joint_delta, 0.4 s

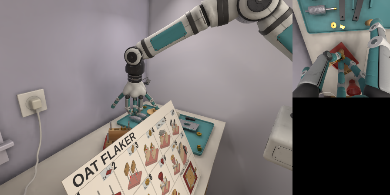R joints -25 43 78 -4 58 -106, 648 262 935, 5 -5 -100, -69 72 -7, 10, tips 0 -12 147, 103 -34 138, 8 11 147, -8 11 146, -102 -33 138. Torso joints 661. Base. Camera 166 722 1259, 62 -70 -36, -73 -68 4

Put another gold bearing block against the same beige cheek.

R460622318506557496490t500504498i500500500m499497499r500497499l500500500 B500500500
